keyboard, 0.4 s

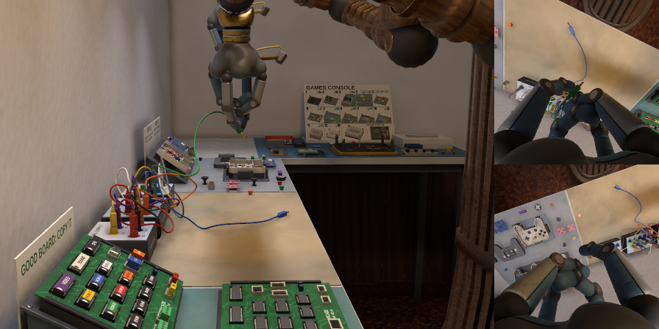R -43 15 1673, 7 99 -13, -87 0 -49, 0, tips 0 20 149, 20 0 179, 0 -25 105, -20 0 179. L -21 142 1279, 1 100 10, 93 2 -36, 0, tips 0 -20 148, 18 0 179, 0 24 107, -7 -1 172. Base. Camera 383, 0 18 98, 100 0 0

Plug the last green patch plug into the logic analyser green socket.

R> thumb 0 1 -3 L> a45 r21 w64 i7 q8 j12
